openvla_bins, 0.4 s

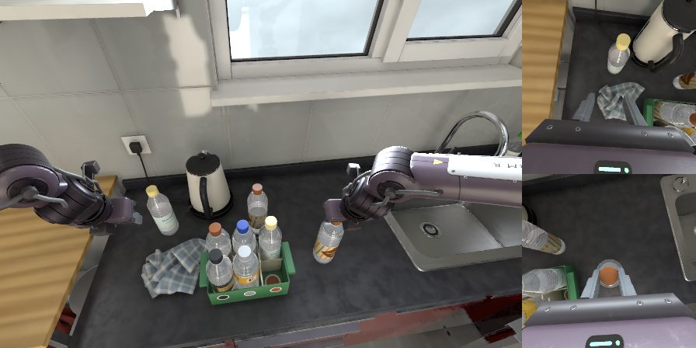R 210 122 645, -1 37 93, 100 -3 2, 31. L -340 118 584, -7 36 93, 99 -11 11, 52. Base. Head 0 44. Camera 1531, 0 -72 -69

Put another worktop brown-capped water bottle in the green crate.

126 118 115 127 126 126 0 128 128 128 128 128 128 120 128 128 128 128 128
